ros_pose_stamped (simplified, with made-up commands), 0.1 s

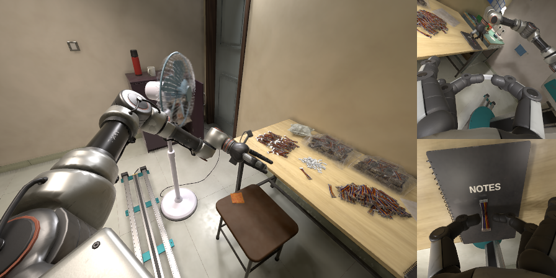R 683 -439 786, -4 -6 -100, -53 -85 7, 18, tips 0 -19 129, 23 103 128, 0 17 130, -23 103 128. L 602 145 964, -2 -99 -17, -79 -9 60, 11, tips 0 17 129, 23 -86 140, 0 -11 132, -23 -87 141. Base. Camera 121 53 1384, 67 49 -55, 59 -81 0
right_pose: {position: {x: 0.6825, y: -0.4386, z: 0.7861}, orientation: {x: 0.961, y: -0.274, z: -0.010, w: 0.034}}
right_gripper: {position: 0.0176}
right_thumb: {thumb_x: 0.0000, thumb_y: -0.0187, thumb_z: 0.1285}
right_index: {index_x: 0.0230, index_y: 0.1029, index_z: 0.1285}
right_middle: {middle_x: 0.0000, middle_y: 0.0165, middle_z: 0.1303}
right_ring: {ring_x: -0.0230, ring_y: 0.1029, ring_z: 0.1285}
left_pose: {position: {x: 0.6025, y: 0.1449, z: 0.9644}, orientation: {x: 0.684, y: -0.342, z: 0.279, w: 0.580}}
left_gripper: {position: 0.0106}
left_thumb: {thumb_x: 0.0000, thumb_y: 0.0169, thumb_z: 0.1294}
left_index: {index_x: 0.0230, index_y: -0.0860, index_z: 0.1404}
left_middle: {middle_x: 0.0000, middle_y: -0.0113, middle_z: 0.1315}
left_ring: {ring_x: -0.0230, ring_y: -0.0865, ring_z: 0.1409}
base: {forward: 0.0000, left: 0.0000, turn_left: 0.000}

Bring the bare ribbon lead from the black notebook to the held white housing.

right_pose: {position: {x: 0.6822, y: -0.4392, z: 0.7872}, orientation: {x: 0.961, y: -0.274, z: -0.010, w: 0.034}}
right_gripper: {position: 0.0178}
right_thumb: {thumb_x: 0.0000, thumb_y: -0.0190, thumb_z: 0.1286}
right_index: {index_x: 0.0230, index_y: 0.1024, index_z: 0.1284}
right_middle: {middle_x: 0.0000, middle_y: 0.0168, middle_z: 0.1304}
right_ring: {ring_x: -0.0230, ring_y: 0.1024, ring_z: 0.1284}
left_pose: {position: {x: 0.6034, y: 0.1368, z: 0.9696}, orientation: {x: 0.672, y: -0.265, z: 0.249, w: 0.645}}
left_gripper: {position: 0.0000}
left_thumb: {thumb_x: 0.0000, thumb_y: 0.0135, thumb_z: 0.1278}
left_index: {index_x: 0.0230, index_y: -0.0861, index_z: 0.1404}
left_middle: {middle_x: 0.0000, middle_y: -0.0055, middle_z: 0.1277}
left_ring: {ring_x: -0.0230, ring_y: -0.0865, ring_z: 0.1410}
base: {forward: 0.0000, left: -0.0002, turn_left: 0.000}
